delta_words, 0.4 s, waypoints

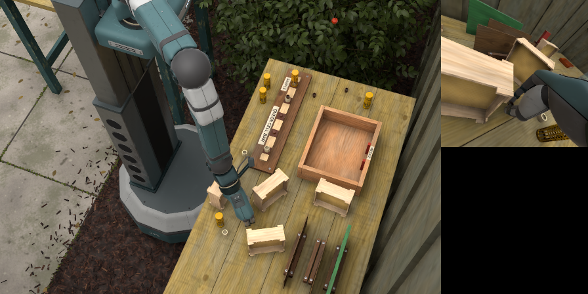R -32 1641 657, 17 98 5, 28 0 -96, 1, tips 15 35 124, 16 59 125, 7 43 72. Camera 1662, -7 87 48, 100 8 0

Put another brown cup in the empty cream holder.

R right 9 up 110 away 32 ccw 4 tipleft 1 close 1t500502500i500499499m500500500
